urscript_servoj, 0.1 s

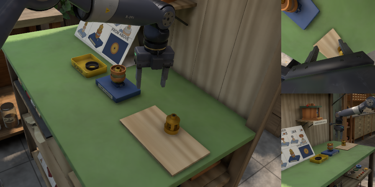R joints 13 53 51 1 75 -64, 640 -126 983, 1 1 -100, 78 -62 0, 69. Torso joints 523. Base. Camera 63 -524 1436, 65 49 -58, 64 -77 7
servoj([0.2193, 0.9289, 0.8961, 0.0117, 1.3109, -1.1239])
rq_move(94)
set_torso([0.523])
set_base([0.000, 0.000, 0.0000])

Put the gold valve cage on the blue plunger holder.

servoj([0.3118, 0.9470, 0.8775, 0.0062, 1.3106, -1.5116])
